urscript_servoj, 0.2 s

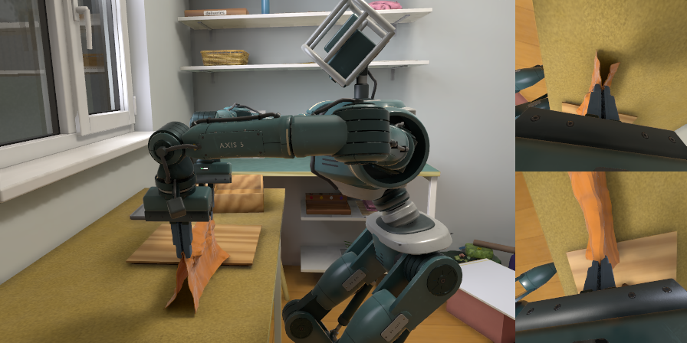R joints 97 -7 -89 69 -83 81 -3, 452 157 122, 4 20 -98, 98 -19 0, 2. L joints 114 58 -116 83 115 -84 -81, 496 350 116, -4 -20 -98, 98 -19 0, 3. Torso joints 255. Base. Camera 452 1088 410, -12 -97 -20, -99 13 -2
servoj([1.6918, -0.1220, -1.5468, 1.2045, -1.4532, 1.4141, -0.0453]) # right
rq_move(249) # right
servoj([1.9921, 1.0124, -2.0306, 1.4442, 2.0018, -1.4660, -1.4087]) # left
rq_move(249) # left
set_torso([0.255])
set_base([0.000, 0.000, 0.0000])

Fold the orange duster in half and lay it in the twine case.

servoj([1.7645, -0.0846, -1.4865, 1.2254, -1.3965, 1.4908, -0.0730]) # right
rq_move(246) # right
servoj([2.1027, 0.9888, -2.0378, 1.4589, 2.0516, -1.5505, -1.3406]) # left
rq_move(242) # left
set_torso([0.254])
